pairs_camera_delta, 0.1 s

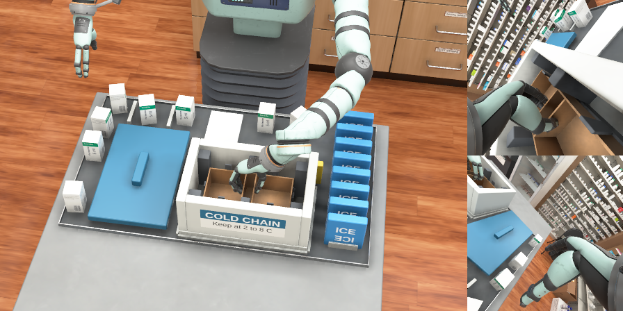R -358 -237 1929, 0 64 77, -15 76 -64, 81, tips 13 -10 103, 18 89 104, 3 90 105. L 36 79 1879, -2 74 67, 99 12 -10, 23, tips 12 -20 104, 18 -56 105, 3 -56 105. Base. Camera 1579, 0 -65 -76

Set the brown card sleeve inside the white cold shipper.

R: position x=+0 y=+0 z=+0 | L: position x=+0 y=+9 z=+9 rotation rx=-0.1 ry=+0.1 rz=+0.0 grip=-15 thumb thumb_x=+2 thumb_y=-16 thumb_z=-4 index index_x=+0 index_y=+11 index_z=-3 middle middle_x=+0 middle_y=+5 middle_z=-2 | base forward=+0 left=+0 turn_left=+0.0
